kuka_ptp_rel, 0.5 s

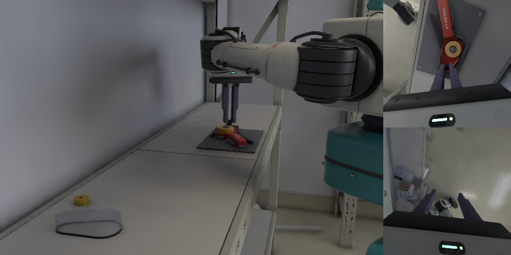R joints -1 108 10 117 -70 89 -103, 344 -409 97, 0 0 -100, -75 -66 0, 71. L joints 93 -1 -83 48 -92 97 25, 570 5 52, 0 0 -100, 40 91 0, 15. Torso joints 217. Base. Camera -338 763 303, 81 -54 -23, -56 -83 0

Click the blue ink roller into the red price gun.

L: PTP_REL {A1 -0.96, A2 0.25, A3 -0.42, A4 0.50, A5 -0.40, A6 -0.91, A7 0.17}
L: GRIP(0.4)
